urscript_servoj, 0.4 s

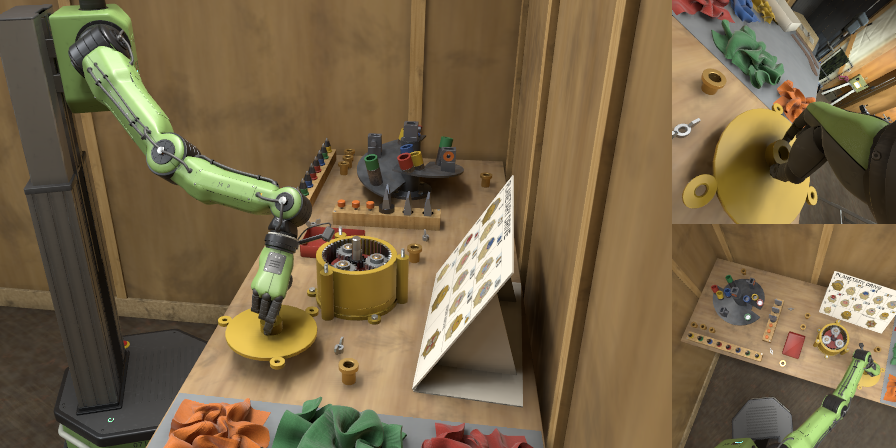R joints 33 48 38 -85 74, 372 -690 79, -20 8 -98, -35 -94 0, 21, tips 16 22 124, 16 71 126, 6 44 66, -10 42 57. Torso joints 739. Base. Camera 304 -1729 782, 17 88 -44, 98 -20 -2
servoj([0.5740, 0.8357, 0.6641, -1.4903, 1.2996])
rq_move(200)
set_thumb([0.016, 0.022, 0.124])
set_index([0.016, 0.071, 0.126])
set_middle([0.006, 0.044, 0.066])
set_ring([-0.010, 0.042, 0.057])
set_torso([0.739])
set_base([0.000, 0.000, 0.0000])

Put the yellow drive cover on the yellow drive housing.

servoj([0.6173, 0.8758, 0.8455, -1.6818, 1.2232])
rq_move(239)
set_thumb([0.018, 0.051, 0.115])
set_index([0.019, 0.041, 0.115])
set_middle([0.006, 0.045, 0.063])
set_ring([-0.010, 0.044, 0.055])
set_base([0.000, 0.000, -0.0004])
